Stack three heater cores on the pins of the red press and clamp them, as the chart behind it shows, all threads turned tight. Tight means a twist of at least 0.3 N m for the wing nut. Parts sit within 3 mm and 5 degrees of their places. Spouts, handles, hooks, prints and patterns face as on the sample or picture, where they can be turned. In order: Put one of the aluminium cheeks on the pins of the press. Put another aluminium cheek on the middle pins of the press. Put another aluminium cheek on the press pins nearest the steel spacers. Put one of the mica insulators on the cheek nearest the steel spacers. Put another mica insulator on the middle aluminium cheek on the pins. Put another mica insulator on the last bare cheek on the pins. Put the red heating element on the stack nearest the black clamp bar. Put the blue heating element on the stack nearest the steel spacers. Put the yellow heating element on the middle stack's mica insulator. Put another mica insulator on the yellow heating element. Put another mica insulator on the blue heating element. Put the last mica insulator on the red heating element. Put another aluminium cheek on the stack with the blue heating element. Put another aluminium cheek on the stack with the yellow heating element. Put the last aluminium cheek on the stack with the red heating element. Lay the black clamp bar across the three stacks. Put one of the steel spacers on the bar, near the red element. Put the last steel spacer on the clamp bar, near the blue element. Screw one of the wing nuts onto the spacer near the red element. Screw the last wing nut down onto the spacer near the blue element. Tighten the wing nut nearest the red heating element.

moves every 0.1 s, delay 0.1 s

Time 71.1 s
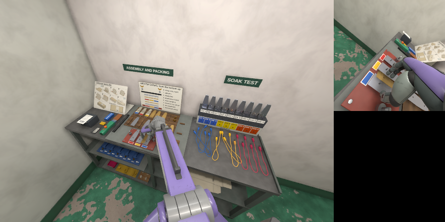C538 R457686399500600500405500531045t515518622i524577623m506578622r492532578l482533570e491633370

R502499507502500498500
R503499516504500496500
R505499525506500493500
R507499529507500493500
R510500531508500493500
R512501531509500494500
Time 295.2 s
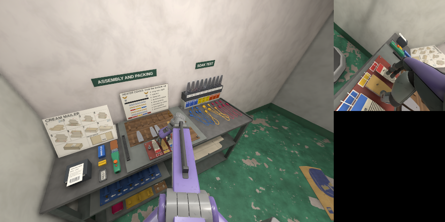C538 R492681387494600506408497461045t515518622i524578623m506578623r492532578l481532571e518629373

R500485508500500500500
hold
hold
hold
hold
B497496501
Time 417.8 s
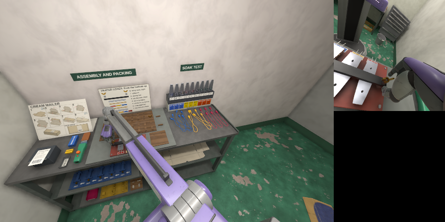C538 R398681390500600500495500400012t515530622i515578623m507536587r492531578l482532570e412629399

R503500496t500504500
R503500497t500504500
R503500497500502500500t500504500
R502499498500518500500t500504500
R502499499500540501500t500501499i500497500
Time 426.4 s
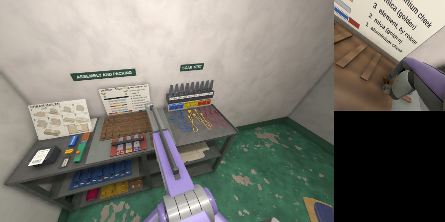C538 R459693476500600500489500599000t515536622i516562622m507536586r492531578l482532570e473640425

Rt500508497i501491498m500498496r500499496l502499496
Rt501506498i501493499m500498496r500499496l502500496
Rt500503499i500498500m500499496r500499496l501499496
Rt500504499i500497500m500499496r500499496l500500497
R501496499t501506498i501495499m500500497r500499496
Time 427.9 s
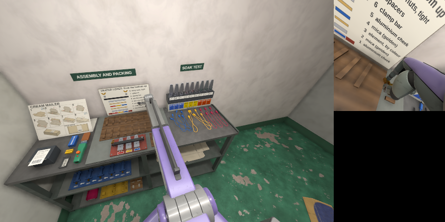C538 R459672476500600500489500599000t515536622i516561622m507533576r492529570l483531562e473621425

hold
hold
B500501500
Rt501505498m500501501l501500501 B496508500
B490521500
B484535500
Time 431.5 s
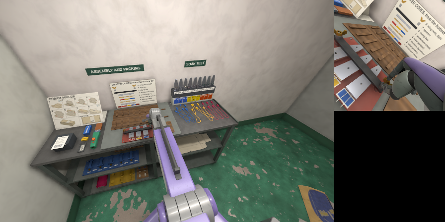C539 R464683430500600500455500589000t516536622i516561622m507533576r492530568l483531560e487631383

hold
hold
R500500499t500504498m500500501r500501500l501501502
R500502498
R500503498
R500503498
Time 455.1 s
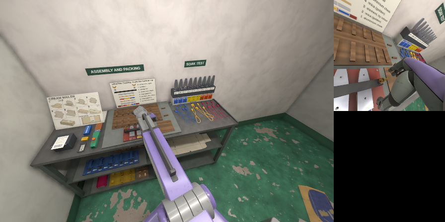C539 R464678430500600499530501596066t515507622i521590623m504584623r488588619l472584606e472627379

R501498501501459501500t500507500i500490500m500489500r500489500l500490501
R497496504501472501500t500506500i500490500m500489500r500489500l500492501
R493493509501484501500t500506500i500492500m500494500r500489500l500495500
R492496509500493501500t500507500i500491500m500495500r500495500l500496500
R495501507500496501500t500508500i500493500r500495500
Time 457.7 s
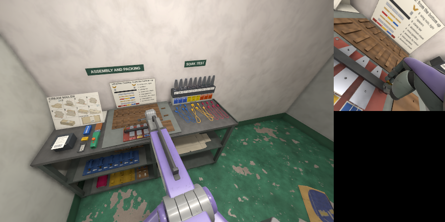C539 R462686434500600500476500597009t515536622i521559622m504561623r488560620l472563608e480634384

Ri500496499r500495500l500497500
Rt501508498m500496499r500495500l500496500
Rt503525489i499490496m500492497l500495499
Rt506537479i498482492m500487495r500493497
Rt506536476i498482491m501487494r501491496
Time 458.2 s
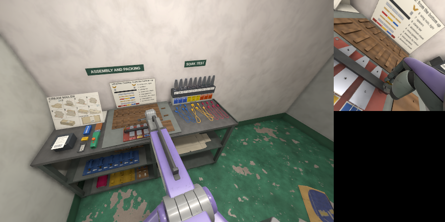C539 R462686434500600500476500597001t515539621i521551620m504560623r488554620l472556607e480634384

Rt506536477i498482491m501486494l500499500
R502498501500501500500t508536477i498486492m501484493l500497500
R502498502500508500500t509536477m501483493l500496499
R502498503500515500500i498485492m502482493
R502498503500520500500t510537476
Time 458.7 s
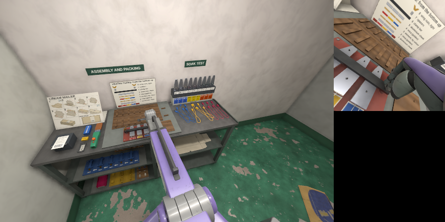C538 R459683436500600500478500598000t512542620i521545618m504559623r487555620l472552607e477631386

R503498504500521500500m497485493r502489495
R503498504500521500500t512539475
R504499504500521500500
R506499504500521499500t512541474m501483492r501491496
R505499503500522499500i499488492m503481491r501492497
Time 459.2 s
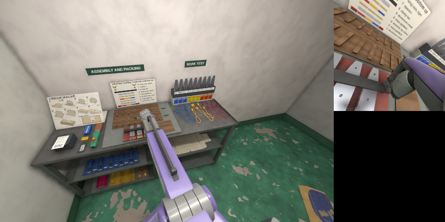C538 R459682437499600500509500600000t510540621i520542616m502558624r487556620l472550606e470630386

R506500503500522499500t512542473
R506500503500522499500
R507500503500522499500
R507500502500522499500
R508500502500522500500t514543472i499493496r501488496
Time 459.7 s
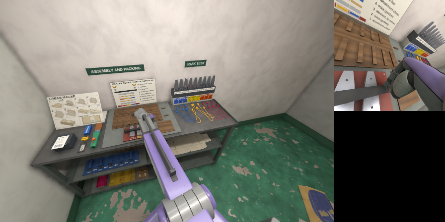C538 R459682438500600501544500590000t508539622i520537613m502559625r487559621l472550606e460630389

R508500502499522500500
R508500502499522499500
R508500501499523499500
R509501500500523499500t517544471m502481491r502485495
R509501500499521499500
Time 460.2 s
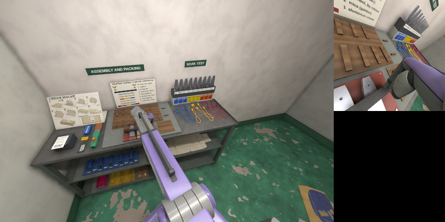C538 R459682440499600501571500570000t505538622i519534612m503558625r487562622l472550606e454630395

R508501500499515499500m499485492r501483494
Rt516544471m496489494r500483494
hold
Rt519544472i500499499
hold
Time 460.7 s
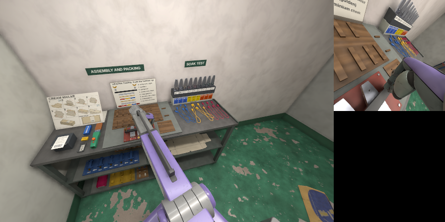C538 R460682440500600501580500559000t500538621i519532610m502552622r486563622l472550606e452630398

Rt521543473
R503500497499495500500t519535481i501507504m502494496r502488496l500503501
R501500497499488500500t516513494i502522510m501504499r501497497l499510502
R500500497499482500500t512494500i501528511m500511500r501498496l500515502
R500499499500481500500t511490501i501526508m500510500r501504497l501514501
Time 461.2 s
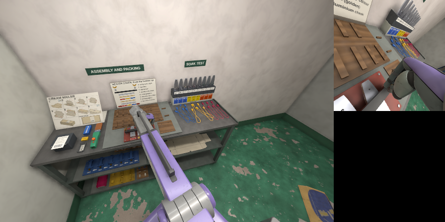C538 R460682439500600501576500565000t503539621i520540615m504553621r486564622l472554607e453630396

R500498499500487500500t512489502i501516504m500515503
R500499499500494500500t506494501r501504500l501504500
R500495499t502498500m500504501l500502500
R501489499t499501500
R501485499m500499500
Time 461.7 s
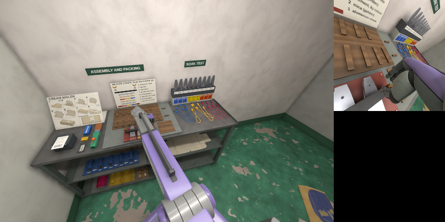C539 R461684437500600500563500578025t517528622i521567623m504568623r488568619l472569608e458632390

R501484500500499500500t499501500
R500489500500489500500
R500494500500477500500
R501499499500464500500
R501499499500455501500
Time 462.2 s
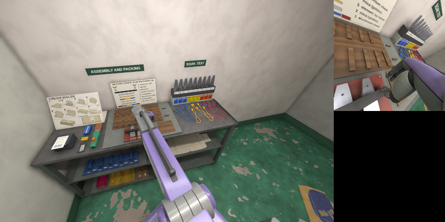C538 R459676439500600500551500586024t515528622i521567623m504567623r488568619l472569608e459625391

R501500499500449501500
R501499500500447501500
R502499500500447501500
R502498500501448501500
R501498500501454501500
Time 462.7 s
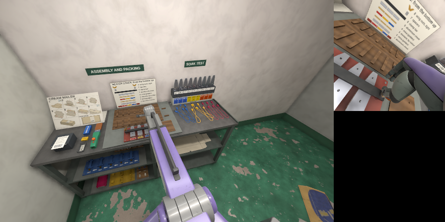C539 R461680436501600499474501597024t515528622i521567623m504567623r488568619l472569608e480628387

R500499500501463501500
R493499497500475501500
R485498493499484501500
R473497488499487500500
R464496484500486500500
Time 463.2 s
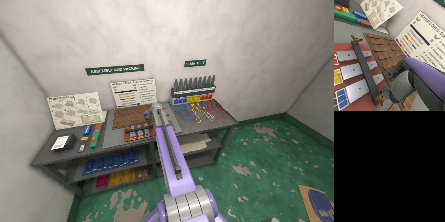C539 R459679435500600500427500568023t515528622i521567623m504567623r488568619l472569608e487628395

R454495480500483501500
R450494478500481501500
R447494477499480500500
R446494476500480500500
R447494477500480501500
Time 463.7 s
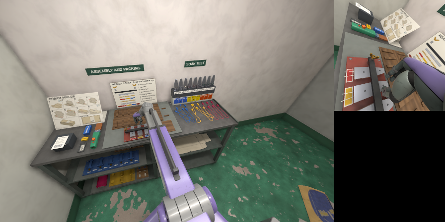C539 R435677425501600500409501542023t515528622i521567623m504567623r488568619l472569608e468626393

R451495478499481501500
R458497482499484501500
R467500485499487501500
R480503490500492501500
R490506495500496500500
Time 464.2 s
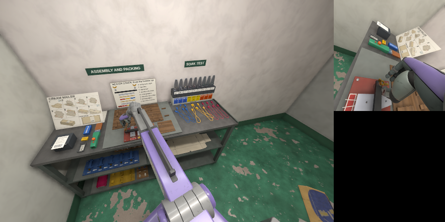C538 R413673419500600500401500517023t515528622i521567623m504567623r488568619l472569608e453622396

R497507498
R500507500
R501504500
hold
hold
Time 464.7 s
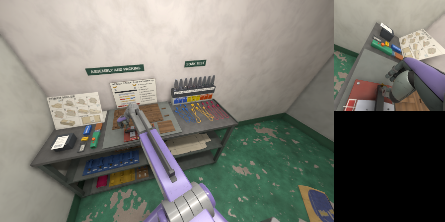C538 R410676418500600500401500513023t515528622i521567623m504567623r488568619l472569608e450625396

hold
R501501499500498500500
R502502499500496501500
R502505499500495501500
R502507500500496500500
R501509500
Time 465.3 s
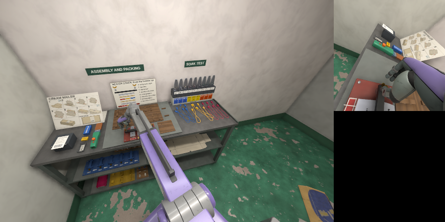C538 R410678418500600500400500509023t515528622i521567623m504567623r488568619l472569608e451627397

R501509500t500501500i500497500m500498500r500499500
R501509499t500505500i500494499m500495500r500495500l500497500
R501508499m500495500
R501505500t499500500i500499500m500499500r500496500l500496500
R501502500t500508497i500496499m500498499l500497500
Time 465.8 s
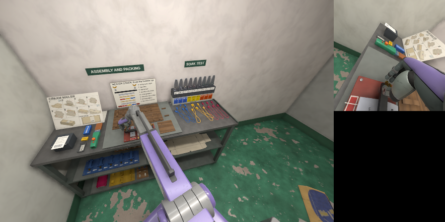C538 R411682418500600500400500508014t515533622i521561622m504562623r488563619l472566608e450630397

Rt500501500i500502500m500499500
Rt500503501i500499500m500495500r500496500l500495500
Rt500501501r500495500l500493500
Rt500503500m500497500r500495500l500493499
Rt500504500i500498500m500500499r500495500l501493499
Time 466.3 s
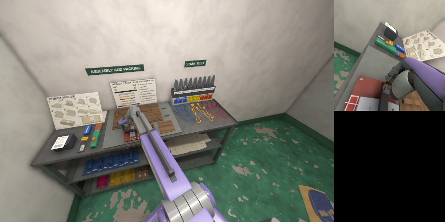C538 R411683418500600500400500508010t515536622i521561622m504560623r488559619l472560608e450631397

Rt500504500i500495499r500495500
Rt500504500r500496500l500498500
Rt500499500i500495499
Ri500495499r500500499
Rt502517493i499492498m501496499r500498499l500501500
Rt504532483i499484494m501491497r501495498
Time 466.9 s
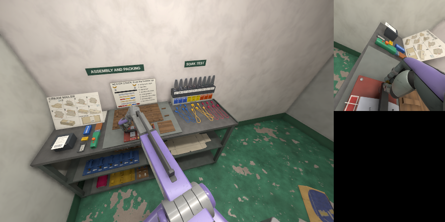C538 R411683418500600500400500508005t515538622i521555621m504561623r488554620l472554607e450631397

Rt507540473i498478490m501488494r501494498
Rt506538474i497482491m500488494r501493497
R499498501500505501500t508539474m500484493r501491496l500498500
R498498502500513501500t509538475i498486492
R497498502500519500500l500498500
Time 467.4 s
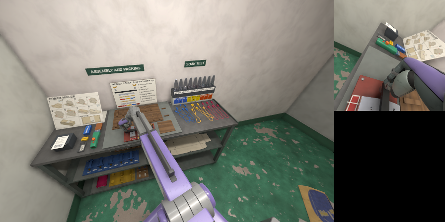C538 R413686415500600500400500509000t513543621i521546618m503560623r487554620l472554607e453634395

R496498503500522500500
R496498504500523500500t511538474
R497498504501524500500t512539474
R497498504501524500500m502485493
R497499505501524501500
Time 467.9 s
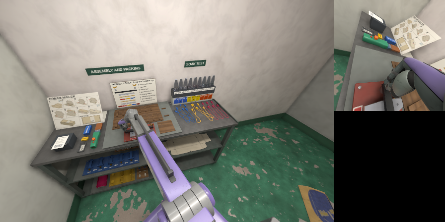C538 R412686415501600500410501544000t512542621i521545617m503560623r487556620l472552607e450634384

R498499505500523501500t512540473
R498498505500523501500
R498498505501519500500
R499498505501512500500t514541472i499489494
hold
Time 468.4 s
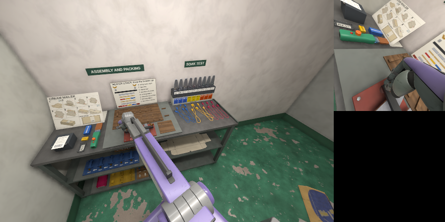C538 R408683418501600500429500570000t511540622i520543617m503560623r487558621l472552607e444631381

hold
hold
R501499502500497501500t508524489i500495498m501492497r501493497
R502499501500493501500t501500500i500501500m500501500r500501500
R502499502500494500500t501499500l500501500
R502498503500497500500r500501500
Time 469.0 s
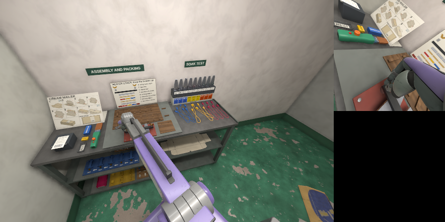C538 R408683418500600500427500568000t509539622i519544617m503560623r487559621l472552607e445631381

R502493502t501500500i500501501m500501500r500501500l500502500
R502488502t501500500i500502501m500502500r500502500l500502500
R502484502t502496499i500506502m500505499r500505500l500505501
R502481502t503499499i500508503m500501500r500500499
R502476502t503497499i500514504m500503500r500502499l500506501
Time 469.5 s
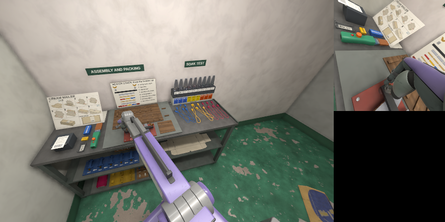C538 R408680418500600500425500566003t510536622i520545618m503563623r487562621l472555607e446628381

R501471500t503496500i500514504m500505500r501503499l500506500
R501467500t502493501i501513503m501509500r501507499l500509500
R501465500t502491500i501512501m501510499r500509500l501508500
R501470500t501490500i500512500m500511500r500510500l501509500
R501477499t501489500i500512500m500511500r500510500l501509499
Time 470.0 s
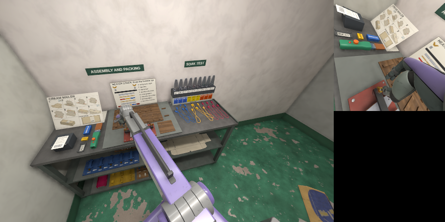C538 R409665418500600500425500566028t514527622i521567623m504574623r487570620l473568608e446614382

R500487499t500489500i500511499m500511500r500510500l500513498
Rt500489500i500511499m500511500r500511500l500509499
R501498500t500489500i500511499m500511500r500511500l500510498
Rt500489500i500511499m500511500r500511500l500508498
Rt500489500i500510498m500511500r500511500l499512496
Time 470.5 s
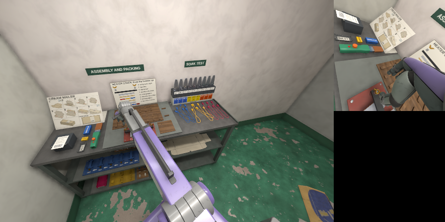C538 R408660418500600500425500566060t515512622i521584623m504590623r487585620l473582606e446612382

Rt500491500i500508499m500507500l499510496
Rm500503500r500503500
Rt500498500m500499500
Rm500498500l500500501
Rm500497500l500498501
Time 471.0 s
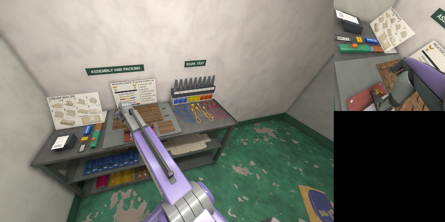C538 R409660418500600500425500566082t515500622i521595622m504600623r487596620l472595602e446612382

Rm500497500l500499500
Rm500497500l500501500
Rl500501500
hold
hold
hold
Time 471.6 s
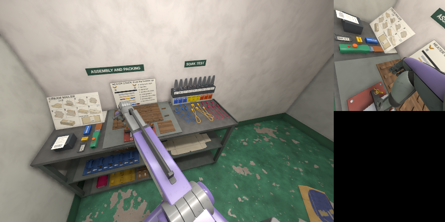C538 R409660418500600500425500566080t515500622i521595622m504596623r487596620l472594602e446612382

hold
Rl500501500
hold
hold
hold
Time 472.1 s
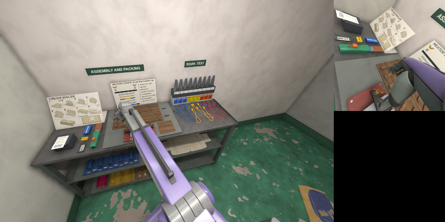C538 R409660418500600500425500566080t515500622i521595622m504596623r487596620l472594602e446612382

done
